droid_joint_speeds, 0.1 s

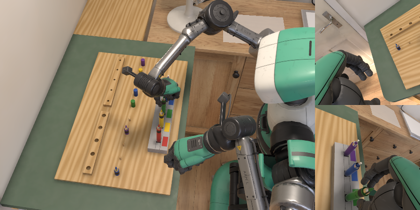R joints 134 10 -115 81 -57 114 0, 486 -75 117, 0 1 -100, -50 -86 0, 25, tips 14 27 125, 23 67 126, 6 66 125, -10 40 66, -22 39 60. L joints 137 77 -70 132 97 -106 62, 381 248 279, -1 -1 -100, -99 -15 1, 42, tips 15 -18 124, 23 -75 125, 6 -75 125, -10 -40 66, -21 -39 59. Torso joints 150. Base. Camera 387 697 1121, 9 -59 -80, -99 -15 0

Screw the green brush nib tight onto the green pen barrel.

[0.29, 0.25, 0.02, 0.89, -0.84, -0.47, -1.38, 0.74, 0.000, 0.000, 0.000, 0.000, 0.000, 0.000, 0.000, 0.000, 0.000, 0.000, 0.000, 0.000, 0.000, 0.000, 0.000, 0.00, -0.01, 0.00, 0.01, 0.00, 0.00, 0.01, 0.56, 0.000, 0.000, 0.000, 0.000, 0.000, 0.000, 0.000, 0.000, 0.000, 0.000, 0.000, 0.000, 0.000, 0.000, 0.000, 0.002, 0.000, 0.000, 0.00]
